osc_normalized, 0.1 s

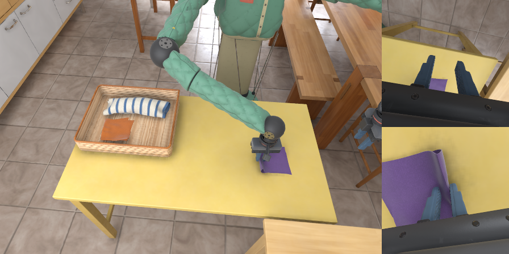R 834 65 14, 4 2 -100, 10 -99 -2, 17. L 837 379 203, 0 0 -100, 100 0 0, 37. Base. Camera 1398 -185 943, -60 -6 -80, -11 99 1

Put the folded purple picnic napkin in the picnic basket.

[0.000, 0.005, 0.000, 0.000, 0.000, 0.000, 0.73, 0.000, 0.000, 0.000, 0.000, 0.000, 0.000, 0.34, 0.000, 0.000, 0.000]
